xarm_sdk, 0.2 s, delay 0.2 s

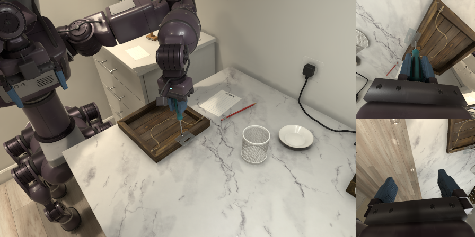R 582 14 360, 0 0 -100, 0 100 0, 94. L 650 347 168, 1 0 -100, -92 -39 -1, 22. Camera 1215 3 694, -65 39 -66, 58 81 -10
right.set_servo_cartesian([582.4, 13.6, 359.9, -180.0, 0.0, 180.0])
right.set_gripper_position(850)
left.set_servo_cartesian([649.5, 346.8, 168.1, -179.5, -0.2, -67.1])
left.set_gripper_position(199)

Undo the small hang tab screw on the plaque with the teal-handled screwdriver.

right.set_servo_cartesian([582.2, 13.5, 359.8, -180.0, 0.0, 180.0])
left.set_servo_cartesian([650.1, 346.1, 167.7, -179.8, 0.2, -117.8])
left.set_gripper_position(0)
